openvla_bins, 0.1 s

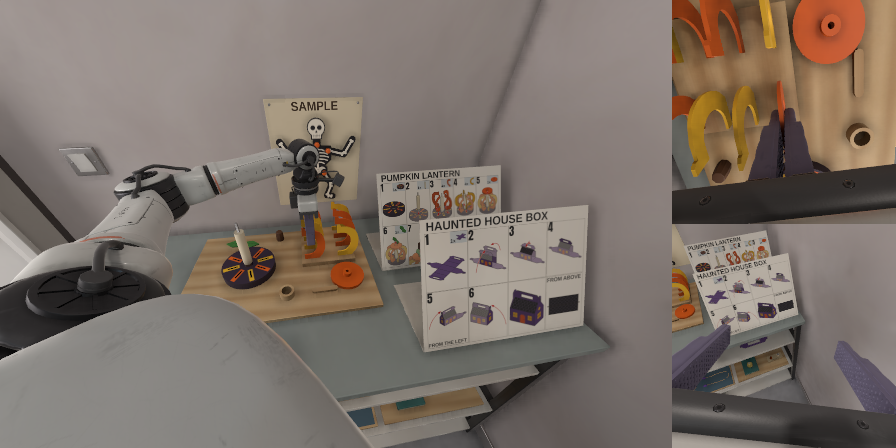R 416 127 -136, 20 -1 98, 94 28 -19, 128. L -76 47 675, 0 81 58, 15 57 -81, 4. Base. Head 47 36. Camera 536, 0 -81 -58

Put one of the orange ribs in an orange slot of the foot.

128 128 128 128 128 128 255 128 112 117 128 128 128 0 128 128 128 128 128
